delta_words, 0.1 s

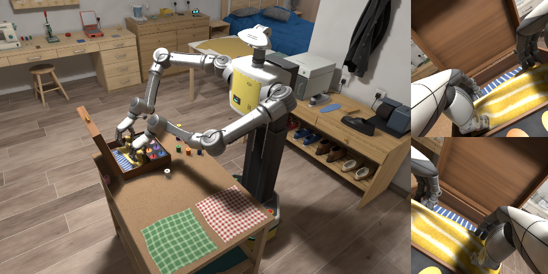R -440 983 1274, 3 99 -11, -81 -3 -58, 35, tips 14 26 134, 25 77 136, 6 77 136, -11 77 132. L -348 986 1155, -9 99 6, 81 3 59, 35, tips 14 -25 134, 25 -77 135, 7 -77 135, -12 -77 131. Base. Camera 1054, 1 59 81, 100 -2 0

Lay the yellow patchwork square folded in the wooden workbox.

R right 0 close 10t501506500i500494500m500494500r500494500 L right 0 close 8t501496500i500504500m500505500r500505500 B500500500
